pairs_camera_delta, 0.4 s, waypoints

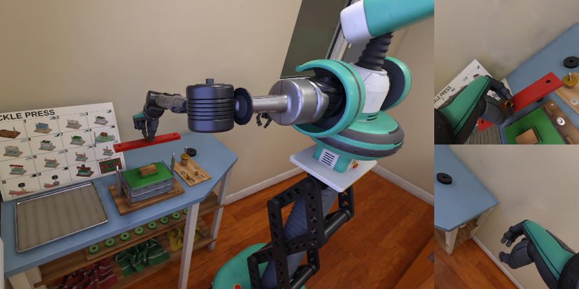R 251 -109 1335, -15 85 51, -76 -43 48, 18, tips 15 30 125, 24 63 125, 6 63 126, -10 40 66, -21 39 60. L -262 -31 937, -16 84 52, 57 51 -65, 16, tips 15 -31 124, 23 -61 125, 6 -63 126, -10 -43 56, -22 -41 51. Base. Camera 718, 15 -84 -52

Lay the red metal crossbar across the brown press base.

R: position x=+0 y=+0 z=+1 rotation rx=+0.5 ry=+0.1 rz=+0.0 grip=+1 thumb thumb_x=+0 thumb_y=-1 thumb_z=+0 middle middle_x=+0 middle_y=+1 middle_z=+0 ring ring_x=+0 ring_y=+0 ring_z=+0 little little_x=+0 little_y=+0 little_z=+0 | L: position x=+0 y=+34 z=-41 rotation rx=-0.1 ry=+0.2 rz=-0.4 grip=-14 thumb thumb_x=+1 thumb_y=-20 thumb_z=-7 index index_x=-1 index_y=+9 index_z=-3 middle middle_x=-1 middle_y=+10 middle_z=-4 ring ring_x=+0 ring_y=+0 ring_z=+0 little little_x=+1 little_y=+1 little_z=+0 | base forward=+0 left=+0 turn_left=+0.0
